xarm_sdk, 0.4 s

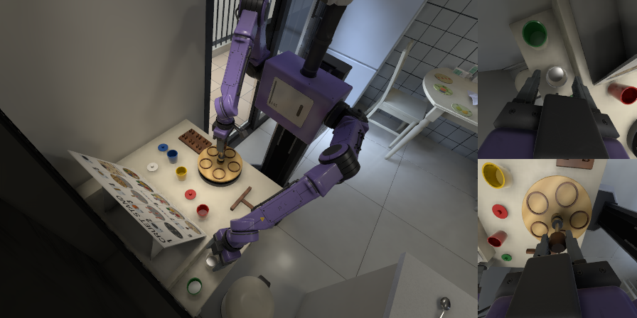R 413 -86 169, 0 1 -100, -94 -35 0, 33. L 718 209 82, 34 -16 -93, -42 -91 0, 65. Base. Camera 874 325 885, -51 -35 -79, -69 71 14
right.set_servo_cartesian([413.3, -85.8, 169.2, -180.0, 0.6, -69.6])
right.set_gripper_position(299)
left.set_servo_cartesian([717.6, 208.6, 82.2, 179.9, -22.2, -24.6])
left.set_gripper_position(588)
base.move(0.0, 0.0, 0.0)

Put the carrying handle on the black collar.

right.set_servo_cartesian([415.0, -87.9, 168.0, -180.5, 0.2, -115.8])
right.set_gripper_position(408)
left.set_servo_cartesian([718.2, 207.7, 82.0, 179.9, -22.2, -24.6])
